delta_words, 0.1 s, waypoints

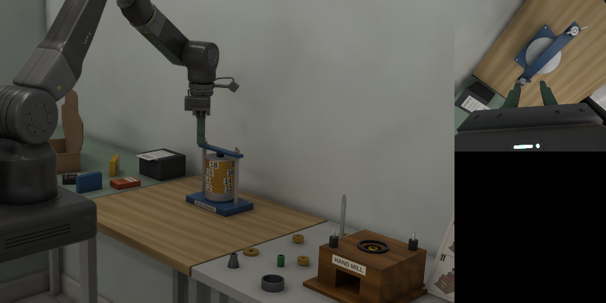R -60 476 1962, 0 100 0, 4 0 -100, 40. Base. Camera 658, 1 25 97, 100 -3 0

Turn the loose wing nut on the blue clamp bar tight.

R right 10 down 2 away 10 tipaway 0 open 1 B500500500
